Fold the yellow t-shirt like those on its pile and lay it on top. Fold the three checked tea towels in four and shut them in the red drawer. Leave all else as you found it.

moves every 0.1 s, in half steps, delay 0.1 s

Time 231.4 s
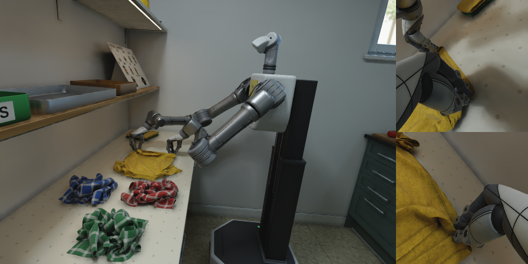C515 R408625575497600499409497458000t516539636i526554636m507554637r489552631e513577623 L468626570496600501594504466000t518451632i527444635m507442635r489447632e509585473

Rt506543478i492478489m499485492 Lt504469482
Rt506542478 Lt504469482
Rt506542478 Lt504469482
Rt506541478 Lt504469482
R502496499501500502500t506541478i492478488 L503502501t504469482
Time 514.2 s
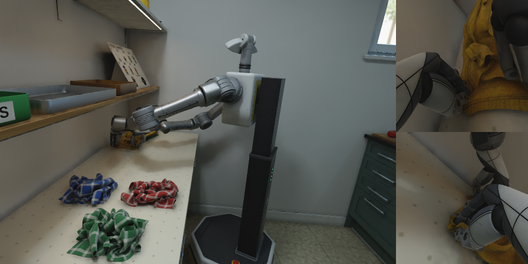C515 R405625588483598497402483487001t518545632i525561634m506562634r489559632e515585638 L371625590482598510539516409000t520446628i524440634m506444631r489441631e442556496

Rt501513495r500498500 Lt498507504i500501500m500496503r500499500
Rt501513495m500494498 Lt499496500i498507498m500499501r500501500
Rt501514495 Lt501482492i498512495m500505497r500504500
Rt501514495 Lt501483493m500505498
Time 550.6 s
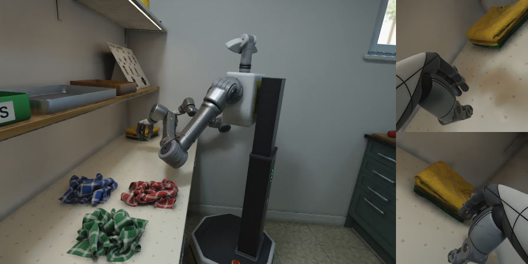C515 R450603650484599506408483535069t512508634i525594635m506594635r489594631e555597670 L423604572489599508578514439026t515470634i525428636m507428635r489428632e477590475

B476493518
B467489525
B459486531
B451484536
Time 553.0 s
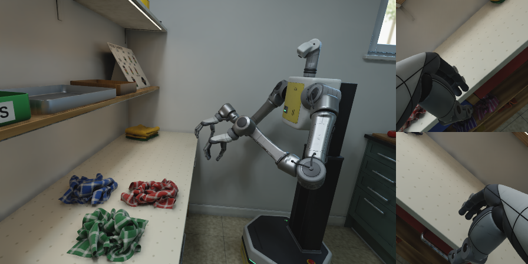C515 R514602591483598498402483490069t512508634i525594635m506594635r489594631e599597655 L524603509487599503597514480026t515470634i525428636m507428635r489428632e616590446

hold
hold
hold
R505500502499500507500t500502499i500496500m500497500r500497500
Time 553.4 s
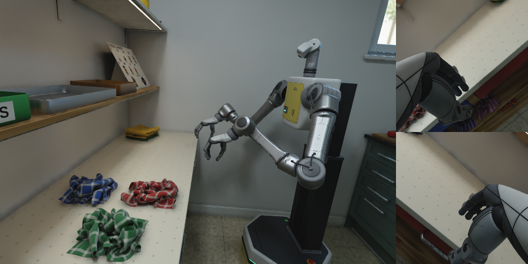C515 R514603591483599498402483490069t512508634i525594635m506594635r489594631e599597655 L524604509487599503597514480026t515470634i525428636m507428635r489428632e616590446

R508504503500502513500t501505500i500493500m500494500r500494500
R511506506499502518500t501508500i500490500m500491500r500491500
R512508508497502523500t502510500i500494500m500490500r500490500
R513512509497504528500t501509500i500495500m500495500r500495500
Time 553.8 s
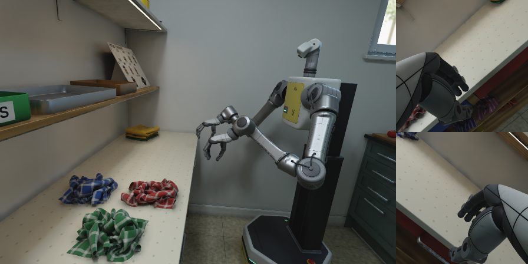C515 R515603592473596498404473491055t513514634i525585635m506586635r489587632e603599656 L524604509487599503597514480026t515470634i525428636m507428635r489428632e616590446

R515514509499504531500t501503500i500495500m500495500r500495500
R514516507497504532500t500503500i500496500
R514516507497504532500t500505499i500497500
R512516508497502532500t500499500i500499500e563518502
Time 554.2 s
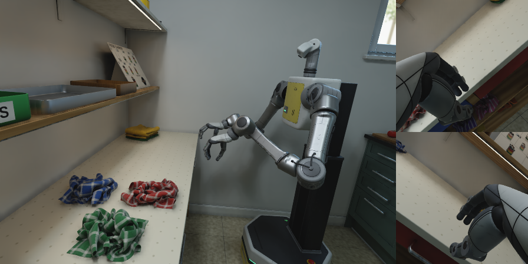C515 R517606593452588498413452495043t514521634i525580635m506580635r489581632e616604658 L524604509487599503597514480026t515470634i525428636m507428635r489428632e616590446

R512518508497502532500t500502500i500498500m500499500e559516499
R510518508497504532500t500499500i500501500m500501500
R510518508499504531500m500501500
R510520507499502531500t500499500
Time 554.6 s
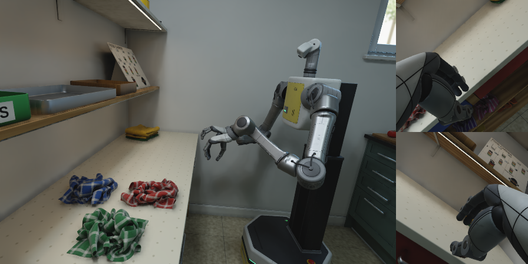C515 R518609595433574498426433498041t514522634i525579635m506580635r489580632e630608657 L524604509487599503597514480026t515470634i525428636m507428635r489428632e616590446

R510522507499502531500
R508524507499502531500m500499500e528502498
R508526507499502531500e508496512
R508526507499502531500
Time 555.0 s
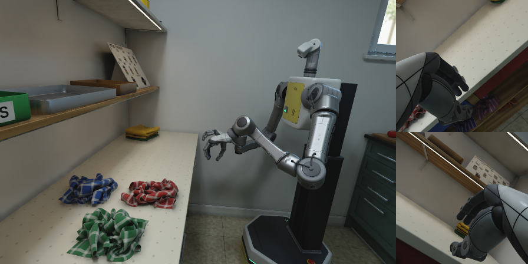C515 R519613596418557500443418499042t514522634i525580635m506580635r489580632e640610654 L524603509487599503597514480026t515470634i525428636m507428635r489428632e616590446

R506524508501502530500
R504524509501502530500
R504526509499502531500
R503526507499502531500
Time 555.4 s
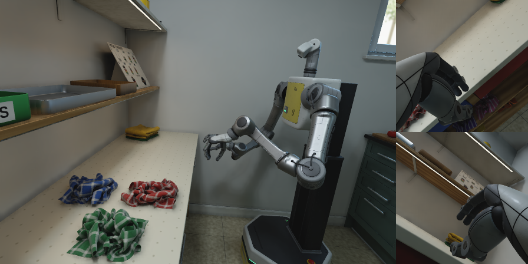C515 R520618598407536502464407500042t514522634i525580635m506579635r489580632e637609658 L524604509487599503597514480026t515470634i525428636m507428635r489428632e616590446

R503526507501502530500
R502522505500502529500
R502520505500502524500
R502514504499502518500
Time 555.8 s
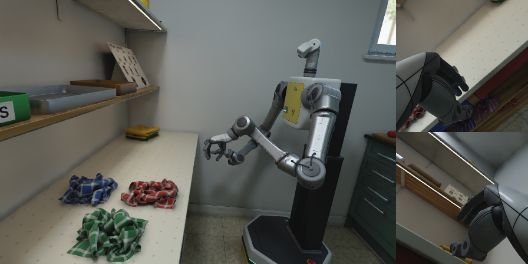C515 R520622599401514503486401500042t514522634i525580635m506579635r489580632e630608656 L524604509487599503597514480026t515470634i525428636m507428635r489428632e616590446

R502508504501502511500
R502504504500502504500
hold
hold
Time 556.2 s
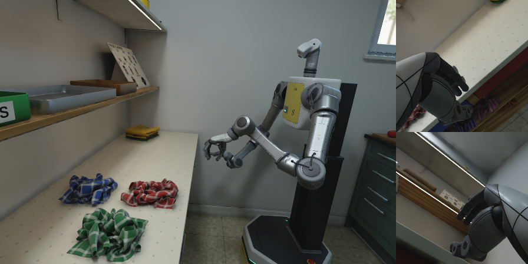C515 R521624600400507504493400500042t514522634i525580635m506579635r489580632e626608654 L524604509487599503597514480026t515470634i525428636m507428635r489428632e616590446

hold
R500502500
R502508499e498510496 Le493506499
R502514499e499518498 L503496501e488512499
R503520501e499524498 Le484516499
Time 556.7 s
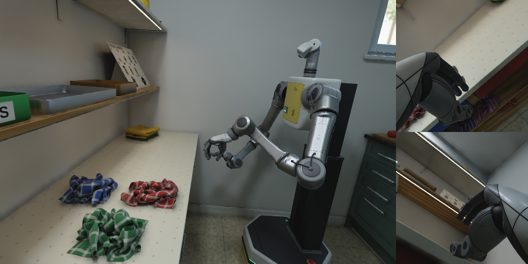C515 R520625599400507504493400500042t514522634i525580635m506579635r489580632e626609653 L524604509487599503597514480026t515470634i525428636m507428635r489428632e615590446

R501526502e497528499 Le483516497
R501532502e497534499 Le479520497
R502534499e497538499 Le476522496
R503536501e499540498 Le474524496
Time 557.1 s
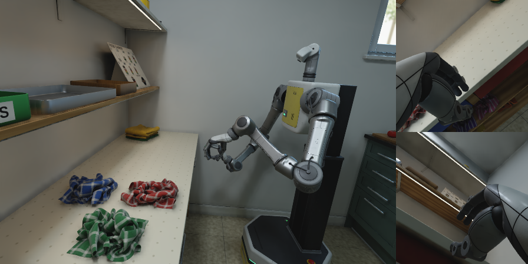C515 R520631599400507504493400500042t514522634i525580635m506579635r489580632e626615653 L524603509487599503597514480026t515470634i525428636m507428635r489428632e612594445

R503538501e499540498 Le474524496
R503540501e497540499 Le474522496
R500538500e497540497 Le474522496
R500538500e497540499 Le473522499
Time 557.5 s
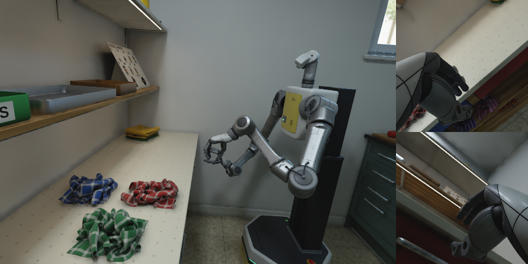C515 R521640599400507504493400500042t514522634i525580635m506579635r489580632e626624653 L524603509487599503597514480026t515470634i525428636m507428635r489428632e607599444

R503536501e497540499 Le475522498
R503530501e500534500 L501498502e478518499
R501524502e499528498 Le482514499
R501520502e497522499 Le485512500
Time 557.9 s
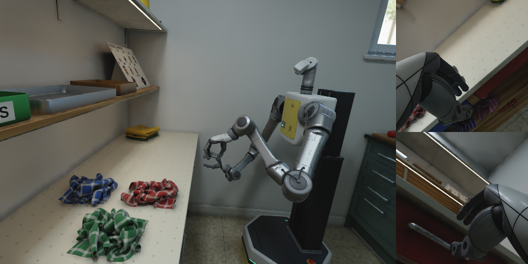C515 R520648599400507504493400500042t514522634i525580635m506579635r489580632e627632653 L524603509487599503597514480026t515470634i525428636m507428635r489428632e603604444

R503516501e497516499 L502500499
R502508499e497510499
L503498501
hold
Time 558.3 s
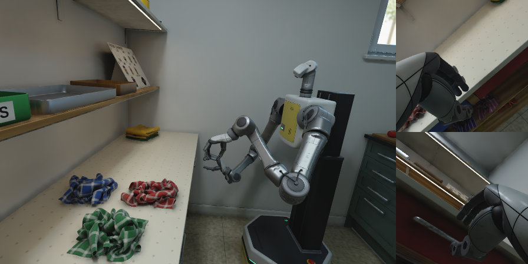C515 R520651599400507504493400500042t514522634i525580635m506579635r489580632e627636653 L524604509487599503597514480026t515470634i525428636m507428635r489428632e600606444

hold
hold
R494498501
R486496498
R477496497501500502500
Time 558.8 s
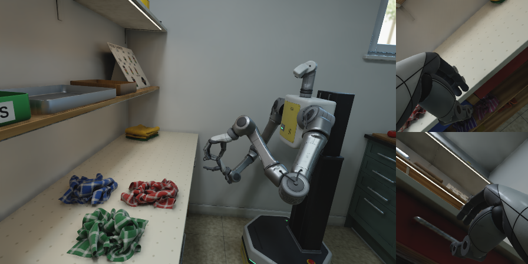C515 R520651599400507504493400500042t514522634i525580635m506579635r489580632e626636653 L524603509487599503597514480026t515470634i525428636m507428635r489428632e600606444

R471496498
R466494498
R462496498
R461496500
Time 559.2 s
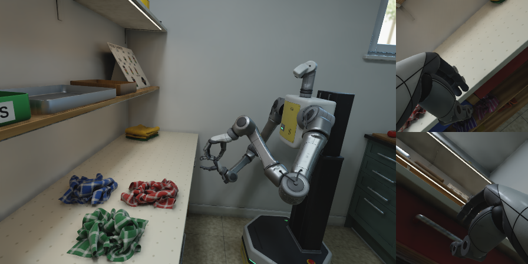C515 R513651599400506504494400500042t514522634i525580635m506579635r489580632e621635651 L524604509487599503597514480026t515470634i525428636m507428635r489428632e600606444

R463498501
R468498502
R472498502
R478498501
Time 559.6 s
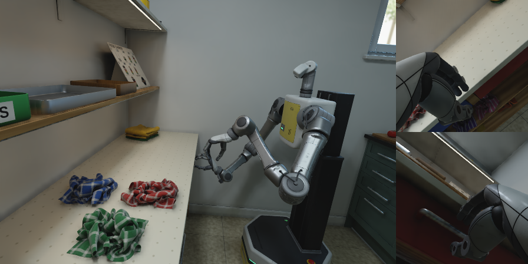C515 R505650599400506504494400500042t514522634i525580635m506579635r489580632e614634648 L524604509487599503597514480026t515470634i525428636m507428635r489428632e600606444

R486498502
R493498503
hold
hold
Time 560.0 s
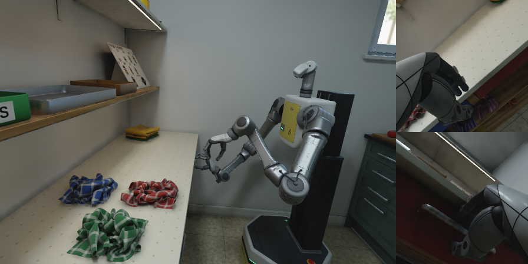C515 R501650599400506504494400500042t514522634i525580635m506579635r489580632e611633647 L524604509487599503597514480026t515470634i525428636m507428635r489428632e600606444

hold
Rt500503500i500497500m500497500r500496500
Rt501504500i500496500m500495500r500495500
Rt501504500i500496500m500495500r500494500
Rt501504500i500496500m500495500r500494500
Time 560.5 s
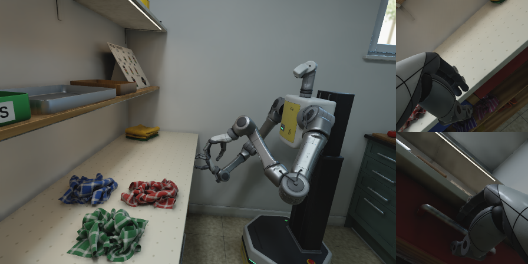C515 R501650599400507504493400500037t514524634i525578635m506577635r489577632e611633647 L524604509487599503597514480026t515470634i525428636m507428635r489428632e600606444

Ri500496500m500495500r500494500
Rt500503500i500496500m500495500r500494500
Rt500503500i500496500m500495500r500494500
Rt501503500i500496500m500495500r500494500
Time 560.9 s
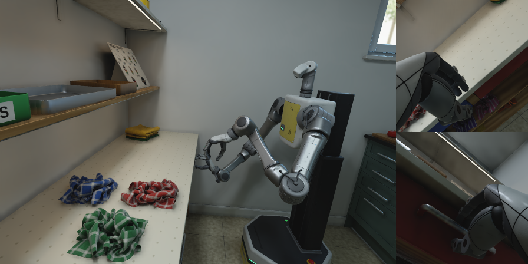C515 R501650599400507504493400500027t515528634i525573635m506570635r489570632e611633647 L524604509487599503597514480026t515470634i525428636m507428635r489428632e600606444

Rt501504500i500496500m500495500r500494500
Ri500496500m500495500r500494500
Rt501504500i500496500m500495500r500494500
Rt501504500i500496500m500495500r500494500
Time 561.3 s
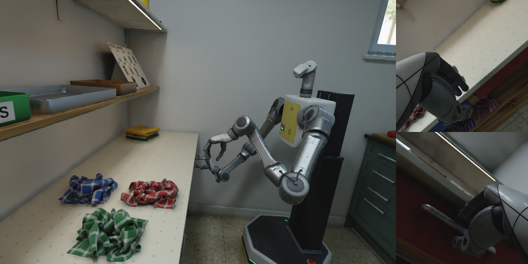C515 R501650599400507504493400500018t515532634i525568635m506564635r489562632e611633647 L524604509487599503597514480026t515470634i525428636m507428635r489428632e600606444

Ri500495500m500495500r500499499
Rt501504500i500495500m500495500
Ri500495500m500496500
Rt501504501i500495500m500499500
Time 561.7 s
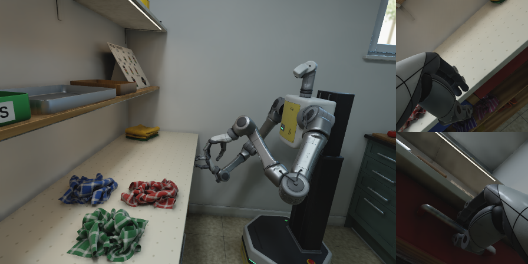C515 R501650599400507504493400500008t516536634i525562635m506558636r489560632e611633647 L524604509487599503597514480026t515470634i525428636m507428635r489428632e600606444

Rt501504500i500495500
Rt501504500i500495500m500500499
Rt501507498i499496498m500496498
Rt502521492i497488494m500492496r500497499
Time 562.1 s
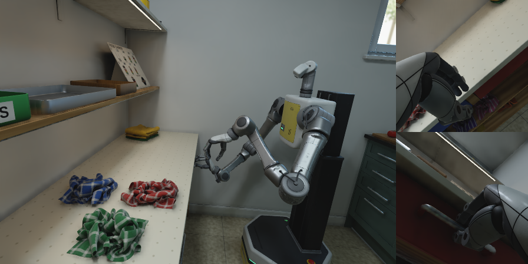C515 R501650599400507504493400500002t517539635i525558636m506557636r489561631e611633647 L524604509487599503597514480026t515470634i525428636m507428635r489428632e600606444

Rt504533484i496481490m499489494r500495498
R504498500t504536481i496479489m499489494r500494497
Rt503532483r500496498
Rt504531483
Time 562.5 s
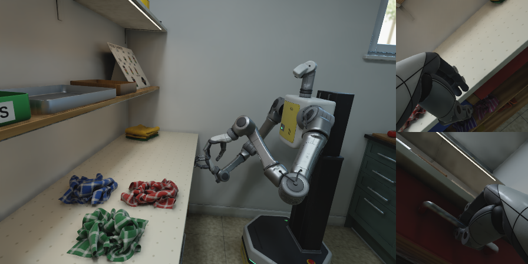C515 R501651599400507504493400500000t518546632i523555634m506551633r489557630e611633647 L524604509487599503597513480026t515470634i525428636m507428635r489428632e600606444

Rt504531483r500499500
R504494498t504531483
Rt504531483
Rt504531483m499493497r500498500
Rt504531483
Rt504531483r500498499
Rt504532483i496480490r500497499
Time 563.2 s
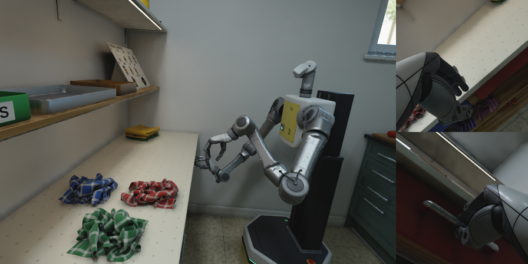C515 R501651599400507504493400500000t518546632i524555634m506550633r489556630e611633647 L524604509487599503597514480026t515470634i525428636m507428635r489428632e600606444

Rt504532483
Rt504532483r500498499
R508494499t504532483i496481491r500497499
R517494499t504532483
R528494498t504532482
R536494497t504532482m500493496
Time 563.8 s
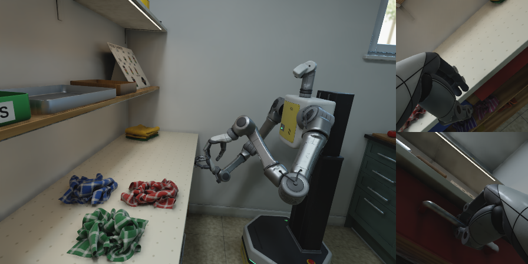C515 R503651599400507504493400500000t518546632i525554635m506550633r489555630e611633647 L524604509487599503597514480026t515470634i525428636m507428635r489428632e600606444

R542494496t504532482
R547494496t504533482i495481490
R549494497t504533482
R549494497t504533482
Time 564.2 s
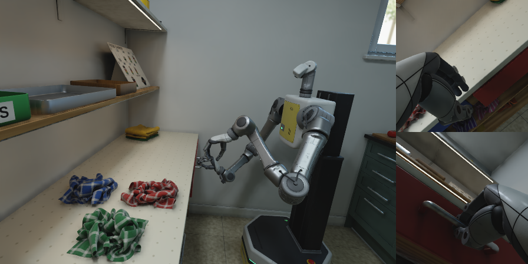C515 R511651599400507504493400500000t518546632i525554635m507549633r489555630e618635650 L524604509487599503597514480026t515470634i525428636m507428635r489428632e600606444

R548494496t504533482
R548494496t504533482r500497499
R548494496t504533482
R549494497t504533482
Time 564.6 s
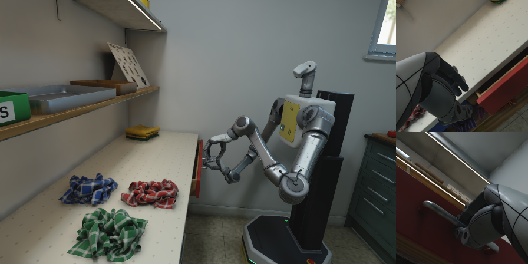C515 R521651598400507504493400500000t518546632i525554635m507549633r488554630e625636653 L524604509487599503597514480026t515470634i525428636m507428635r489428632e600606444

R549494497t504533482
R548492496t504533482
R548494496t504533482
R548494496t504533482
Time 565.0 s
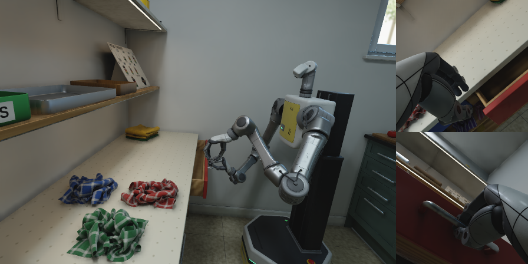C515 R530651598400507504493400500000t518546632i525554634m507549633r488554630e632636656 L524604509487599503597514480026t515470634i525428636m507428635r489428632e600606444

R550492495t504533482
R551492496t504533482
R549492497t504533482
R548492496t504533482
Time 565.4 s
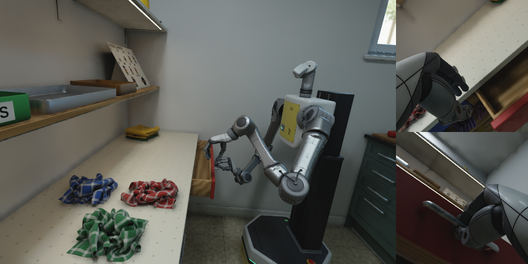C515 R540651597400507504493400500000t518546633i525554634m507549633r488554630e639636658 L524604509487599503597514480026t515470634i525428636m507428635r489428632e600606444

R547494496498500501500t504534482r500497499
R542492496t504533482
R533494496499500503500t504533482
R525494497t504534482
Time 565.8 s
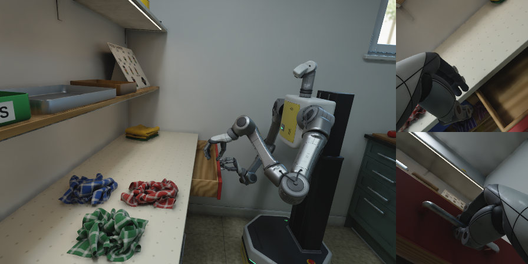C515 R549651597400507504493400500000t518545633i525554634m507549633r488553630e645636659 L524604509487599503597514480026t515470634i525428636m507428635r489428632e600606444

R516494497499500503500t504534482
R510494498t504534482
Rt504534482
Rt504534482i495481491
Rt504534482
R506494499t504534482
R512494497t504534482
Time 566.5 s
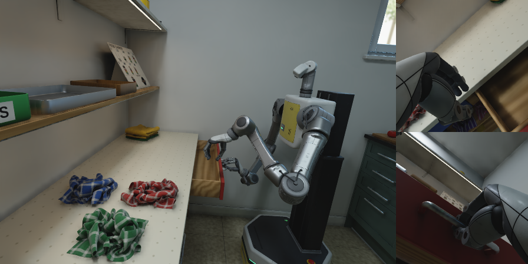C515 R551651597400505504495400501000t518545633i526553635m507549633r488553630e646636659 L524604509487599503597514480026t515470634i525428636m507428635r489428632e600606444

R514494498t504534482
R516494497t504535482
R516496497t504535482
R514496498t504535482r501497499
